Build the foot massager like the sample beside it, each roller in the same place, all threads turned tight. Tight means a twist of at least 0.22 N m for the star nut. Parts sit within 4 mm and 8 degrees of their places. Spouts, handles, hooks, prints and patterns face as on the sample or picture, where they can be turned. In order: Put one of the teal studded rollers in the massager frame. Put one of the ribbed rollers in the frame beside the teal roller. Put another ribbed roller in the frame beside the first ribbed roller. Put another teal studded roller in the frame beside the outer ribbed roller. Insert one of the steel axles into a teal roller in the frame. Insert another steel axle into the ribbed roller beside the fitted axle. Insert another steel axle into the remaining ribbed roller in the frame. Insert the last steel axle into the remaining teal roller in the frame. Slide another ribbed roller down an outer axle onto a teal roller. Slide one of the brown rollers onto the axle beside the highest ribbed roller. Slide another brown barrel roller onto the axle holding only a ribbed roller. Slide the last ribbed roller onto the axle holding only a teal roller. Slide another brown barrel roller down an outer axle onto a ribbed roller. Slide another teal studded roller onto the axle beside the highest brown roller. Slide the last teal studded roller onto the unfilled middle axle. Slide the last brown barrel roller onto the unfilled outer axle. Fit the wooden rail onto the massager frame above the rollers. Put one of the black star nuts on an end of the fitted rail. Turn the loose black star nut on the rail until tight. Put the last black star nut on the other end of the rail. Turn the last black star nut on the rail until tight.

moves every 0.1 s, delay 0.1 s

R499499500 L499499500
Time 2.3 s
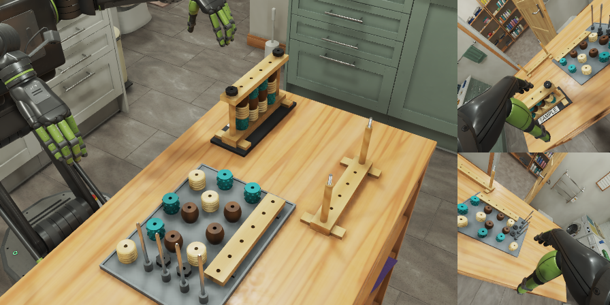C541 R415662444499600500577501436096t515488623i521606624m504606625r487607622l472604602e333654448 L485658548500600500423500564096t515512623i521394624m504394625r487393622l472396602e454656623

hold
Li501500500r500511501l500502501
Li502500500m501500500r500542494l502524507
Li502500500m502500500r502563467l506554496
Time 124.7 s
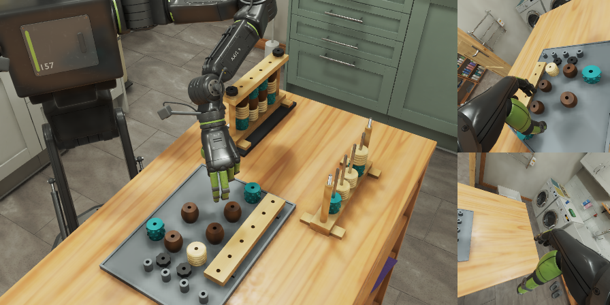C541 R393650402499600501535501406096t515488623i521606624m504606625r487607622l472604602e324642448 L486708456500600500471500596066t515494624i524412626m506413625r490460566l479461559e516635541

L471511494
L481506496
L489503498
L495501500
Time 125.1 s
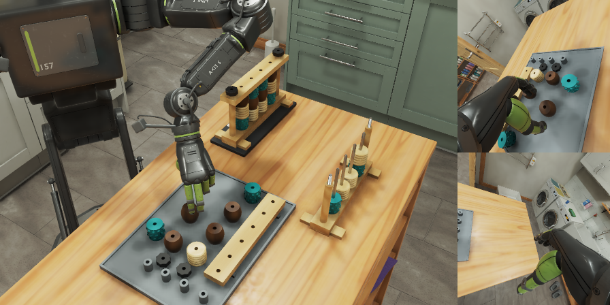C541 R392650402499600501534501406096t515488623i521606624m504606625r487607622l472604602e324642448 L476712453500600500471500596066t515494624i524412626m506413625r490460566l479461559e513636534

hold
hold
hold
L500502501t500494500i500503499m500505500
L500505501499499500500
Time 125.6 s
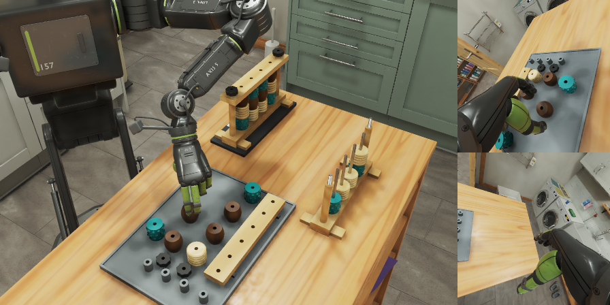C541 R393650402499600501534501406096t515488623i521606624m504606625r487607622l472604602e324642448 L474713453500600500471500596066t515494624i524412626m506413625r490460566l479461559e513636533

L500511500i500504500m500505500
L500516500t500496500i500506500m500505500
L500519501t500496500m500505500
L500519501t500496500i500505500m500505500
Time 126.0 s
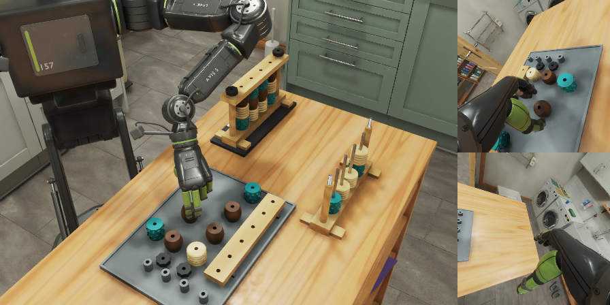C541 R392650402499600501534501406096t515488623i521606624m504606625r487607622l472604602e324642448 L475718453500600499470501595055t515488624i524418625m506419625r490460566l479461559e513639532

L499514501t500496500i500505500m500504500
L499508501t500496500i500505500m500504500
Lt500496500i500505500m500504500
Lt500496500i500505500m500504500
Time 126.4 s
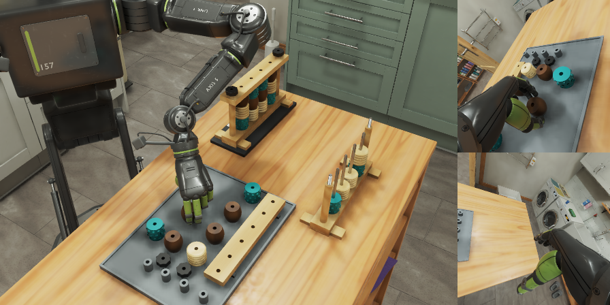C541 R393650402499600501534501406096t515488623i521606624m504606625r487607622l472604602e324642448 L475724453500600499470501595044t515483624i524424625m506425625r490460566l479461559e512643530

Lt500496500i500505500m500504500
Lt500499500i500505500m500504500
Li499500500m500499500
Lt501494499i499502499m500501499
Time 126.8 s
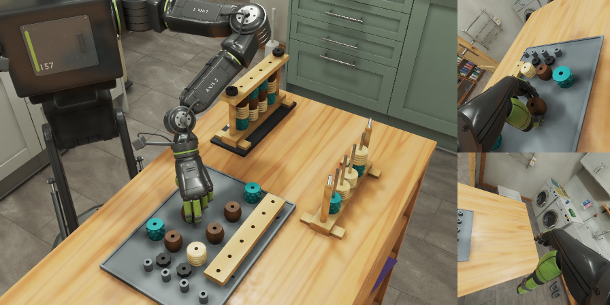C541 R392650402499600501534501406096t515488623i521606624m504606625r487607622l472604602e324642448 L475724453500600499470501595037t515481625i524429625m506429625r490460566l479461559e512643530

L500499501500499500500t501488498i499503499m500503499r500500497l500499498
L500495501t501486498i499506499m500506499l501500497
L500490501500500500500i499507499r500500497l501499497e499491499
L502481501500501499500i499508499m500507499r500500497l501499498
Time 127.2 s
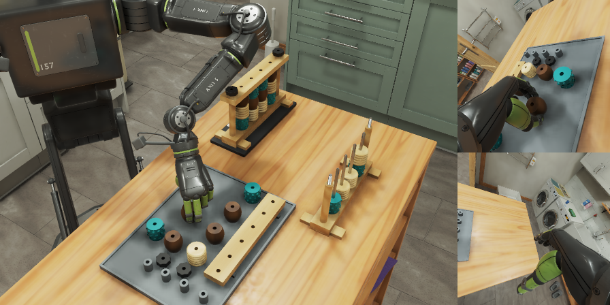C541 R393650402499600501534501406096t515488623i521606624m504606625r487607622l472604602e324642448 L475723453500600499469501595035t515479624i524428625m506429625r490460563l479460556e512642531

L506474502m500507498l500500498
L518470505500500500500m500506498r500500497l500500498
L530469508t501487497l500500498
L539470511500499500500r500499497l500499498
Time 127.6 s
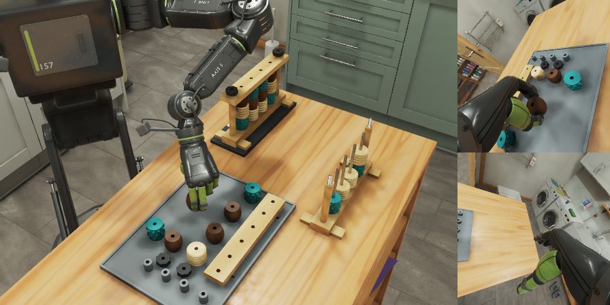C541 R392650402499600501534501406096t515488623i521606624m504606625r487607622l472604602e323642448 L480713454500600499470501595035t515479625i524429626m506430625r491460560l479460554e514637535

L544473512
L547476511500499500500r499499498l500499498e507494535
L548477511500498500500
L548478512
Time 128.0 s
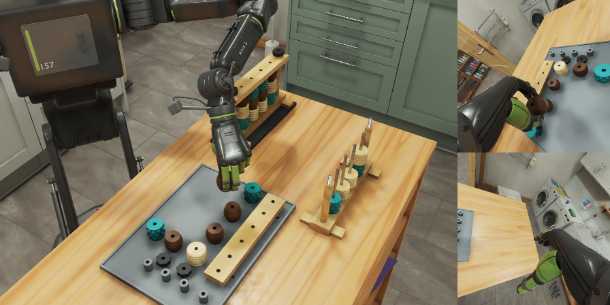C541 R393650403499600501534501406096t515488623i521606624m504606625r487607622l472604602e324642448 L502701460500600499468501595035t515479624i524429626m506430625r490459557l478459552e518634554

L548479512500499500500r500499499
L548480512500499500500
L548481512500498499500
L548482512e500500511
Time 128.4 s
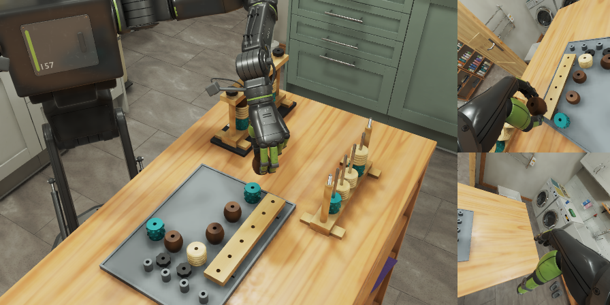C541 R393650403499600501534501406096t515488623i521606624m504606625r487607622l472604602e324642448 L523693465500600499466501594035t515479624i524429626m506430625r490458556l478459551e519636565

L548481512500499499500e500499507
L548481512500499500500e500499503
L548482512500498500500e500498499
L549482512
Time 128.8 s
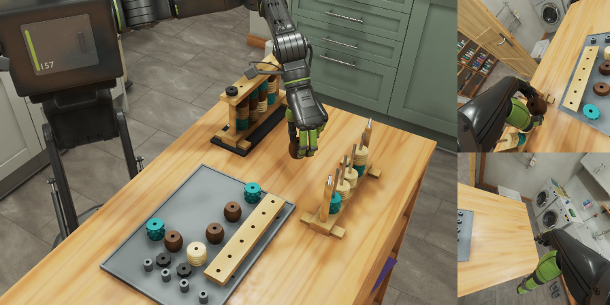C541 R393650403499600501534501406096t515488623i521606624m504606625r487607622l472604602e324642448 L542686469499600499464501593035t515479624i524429626m506430625r490458556l478459551e519636567

L548481512500499499500
L546483512
L542484511500499499500
L535486509
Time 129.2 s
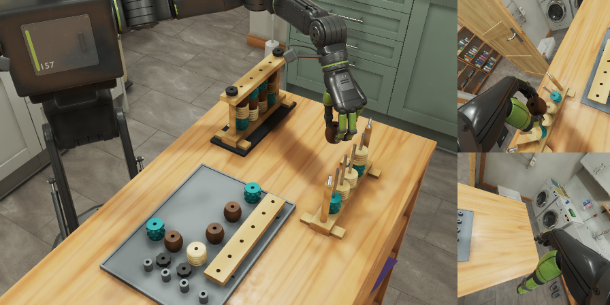C541 R393650403499600501534501406096t515488623i521606624m504606625r487607622l472604602e323642448 L563680475500600499463501593035t515479624i524429626m506430625r490458556l478459551e519635565

L528488507
L518491505
L510494503
L504497502
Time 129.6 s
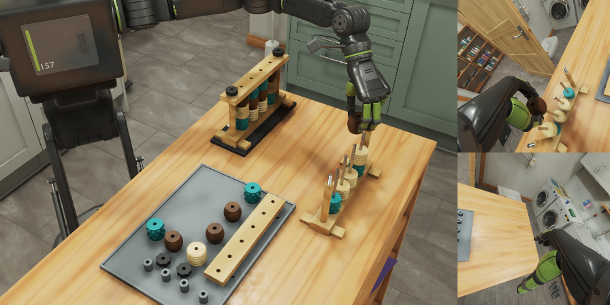C541 R393650402499600501534501406096t515488623i521606624m504606625r487607622l472604602e323642448 L574676477500600499462501593035t515479624i524429626m506430625r490458556l478459551e519634558

hold
L498498501
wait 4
L497498501
hold
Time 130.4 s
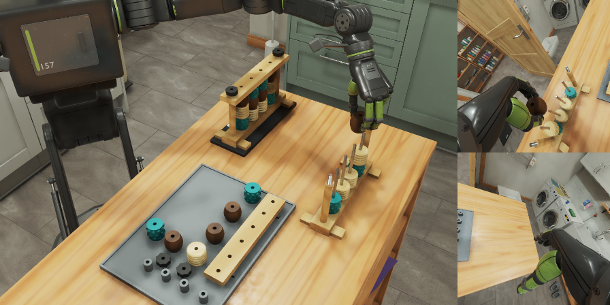C541 R393650403499600501534501406096t515488623i521606624m504606625r487607622l472604602e323642448 L574676477500600499462501593035t515479624i524429626m506430625r490458556l478459551e519634558

hold
hold
L498501500t500487498i500507498r500499499
L498506500
L498514501
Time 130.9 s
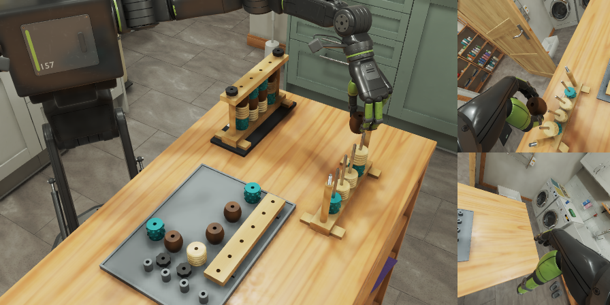C541 R393650403499600501534501406096t515488623i521606624m504606625r487607622l472604602e323642448 L574676477500600499462501593035t514479624i524429625m506430625r490458556l478459551e519634558

L498519502500500499500e501504501
L498520501e500502501
L499518501e500506500
L498517501e501507498
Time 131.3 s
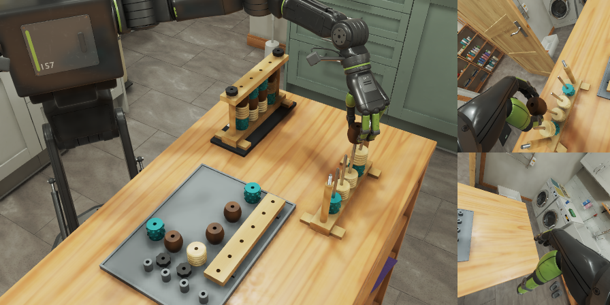C541 R393650403499600501535501406096t515488623i521606624m504606625r487607622l472604602e323642448 L574686477501600499462501593035t514479624i525430625m506430625r490457556l478459551e519637559

L498519501e500507499
L498523501e500507498
L499527501t502487497i499506499
L499530501
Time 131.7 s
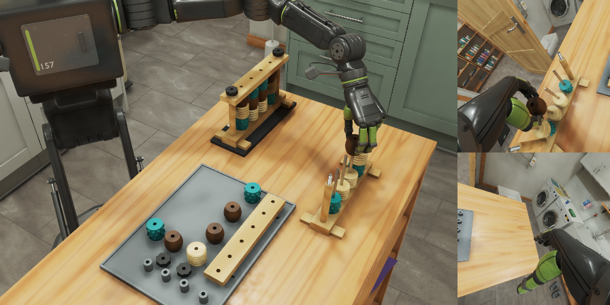C541 R393650403499600501534501406096t515488623i521606624m504606625r487607622l472604602e323642448 L574695477501600499462501593035t514479624i525430625m506430625r490457556l478459551e519639560

L498529501
L498525501
L498519501
L498512501
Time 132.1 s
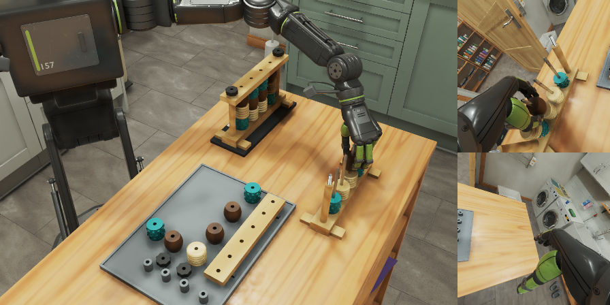C541 R393650403499600501534501406096t515488623i521606624m504606625r487607622l472604602e323642448 L574707477501600499462501593035t514479624i525429625m506430625r490457556l478459551e519643558

L498507501
L498503501t503488498m499506498
hold
hold
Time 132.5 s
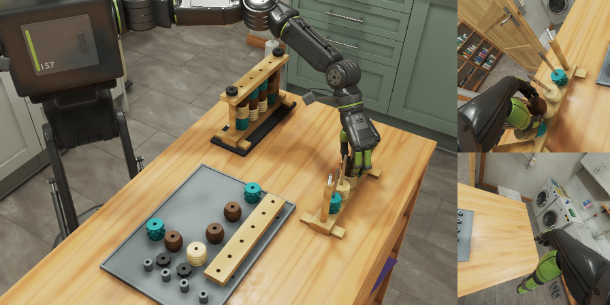C541 R393650403499600501534501406096t515488623i521606624m504606625r487607622l472604602e323642448 L574710477501600499462501593035t515479624i525429625m506430625r490457556l478459551e519645558

hold
L499498501499499500500t500494499i499504499m500502499
Lt499500500i500501500m501500500
L498497501t500502500i500498500m500498500
